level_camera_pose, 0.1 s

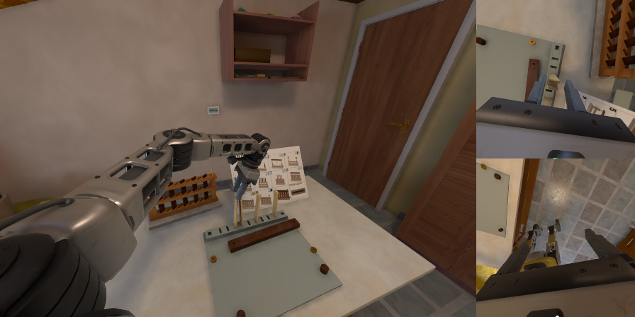R 347 173 -13, 0 100 0, 78 0 -63, 110. L -4 378 501, -37 92 -11, -30 0 95, 37. Base. Head 39 25. Camera 584, 0 42 91, 100 0 0
R587543247500600500578500437110 L499595375463592489470500595037 B500500500 E500500

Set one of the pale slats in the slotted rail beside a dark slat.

L499599375463592488467500595037
